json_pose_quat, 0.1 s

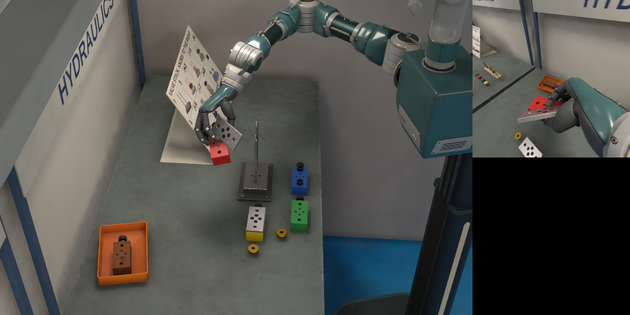R 582 -85 299, -3 57 -82, 100 5 -1, 26, tips 14 24 124, 21 51 120, 3 77 126, -13 74 121, -28 71 109. Base. Camera 777 1236 1334, -14 -76 -64, -98 19 -1
{"arm": {"position": [0.582, -0.085, 0.299], "rotation": [0.219, -0.659, -0.690, -0.205], "gripper": 0.026, "thumb": [0.014, 0.024, 0.124], "index": [0.021, 0.051, 0.120], "middle": [0.003, 0.077, 0.126], "ring": [-0.013, 0.074, 0.121], "little": [-0.028, 0.071, 0.109]}, "base": [0.000, 0.000, 0.000]}

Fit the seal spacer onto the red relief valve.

{"arm": {"position": [0.583, -0.086, 0.301], "gripper": 0.010, "thumb": [0.017, 0.063, 0.107], "index": [0.021, 0.050, 0.119], "middle": [0.005, 0.054, 0.117], "ring": [-0.012, 0.067, 0.120], "little": [-0.026, 0.067, 0.109]}, "base": [-0.008, -0.001, -0.020]}
